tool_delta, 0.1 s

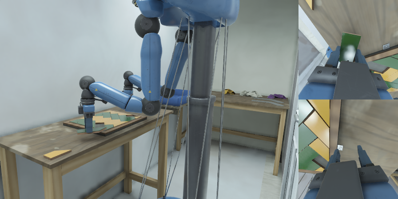R -148 340 1555, 0 100 0, 17 0 99, 57. L -294 339 1019, 0 100 -1, -40 0 92, 49. Base. Camera 388, 0 18 98, 100 -2 0

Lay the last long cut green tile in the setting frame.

R462535500500499523500 L483534500499499544490 B500500500
